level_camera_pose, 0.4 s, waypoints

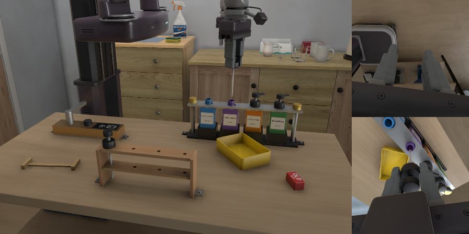R 168 206 928, 0 100 0, 68 0 74, 29. L 244 251 1583, 0 100 0, 90 0 -43, 39. Base. Camera 453, -1 38 93, 100 2 0
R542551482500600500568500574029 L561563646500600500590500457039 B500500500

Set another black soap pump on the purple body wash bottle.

R542567482501600499568500574024
